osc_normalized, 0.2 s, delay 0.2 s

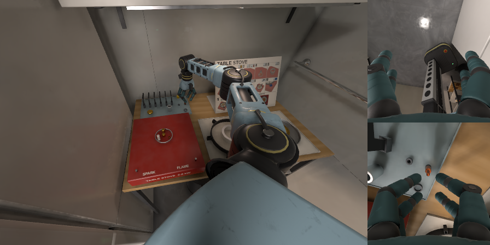R 504 -567 918, 0 0 -100, -34 -94 0, 22, tips 18 -19 131, 19 19 131, -19 19 131, -19 -19 131. L 156 459 1133, -5 7 -100, 83 -55 -8, 112, tips 19 66 131, 19 -66 131, -19 -66 131, -19 66 131. Base. Head -50 47. Camera 103 -61 1395, 44 -52 -74, -76 -64 0

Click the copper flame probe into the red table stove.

[0.002, 0.002, -0.068, 0.000, 0.000, 0.000, 0.61, 0.000, 0.000, 0.000, 0.000, 0.000, 0.000, 0.000, 0.000, 0.000, 0.000, 0.000, 0.000, 0.000, 0.000, 0.000, 0.000, 0.000, 0.000, -1.00, 0.000, 0.000, 0.000, 0.000, 0.000, 0.000, 0.000, 0.000, 0.000, 0.000, 0.000, 0.000, 0.000, 0.000, 0.000, 0.000, 0.000]
